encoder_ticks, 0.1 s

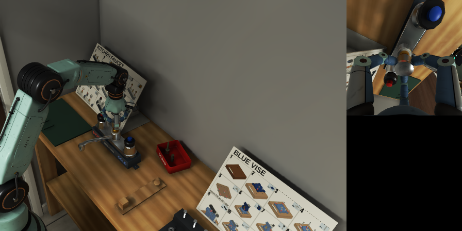R joints -9 16 92 -2 64 -166, 481 78 148, 0 0 -100, -100 6 0, 34, tips 0 -25 132, 21 13 132, -22 12 132. Torso joints 254. Base. Camera -189 -810 1125, 59 50 -63, 71 -70 11
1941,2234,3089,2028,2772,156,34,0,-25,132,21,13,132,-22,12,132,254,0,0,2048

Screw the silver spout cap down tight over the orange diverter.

1941,2236,3093,2027,2767,157,19,0,-16,126,8,5,124,-8,5,124,254,0,0,2048
